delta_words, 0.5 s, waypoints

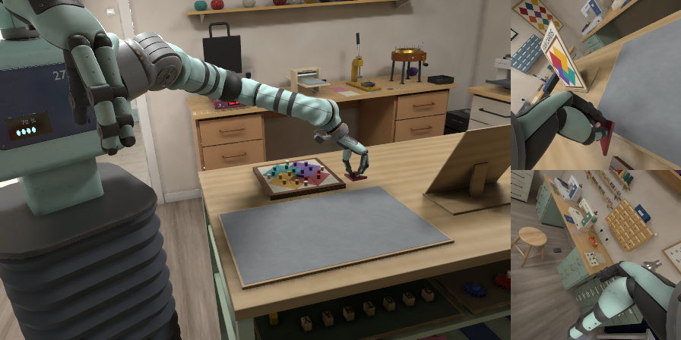R -138 80 310, -1 100 0, 64 1 -77, 81, tips 13 -10 103, 18 89 104, 3 90 105. L 261 455 1019, 0 100 1, -96 -1 28, 4, tips 13 -30 104, 20 -45 105, 5 -47 105. Base. Camera 522, -2 39 92, 100 6 0

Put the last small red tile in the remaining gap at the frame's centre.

R right 0 L left 47 away 33 tipnear 1 cw 43 close 4t500495499i500503499m500503499 B500500500
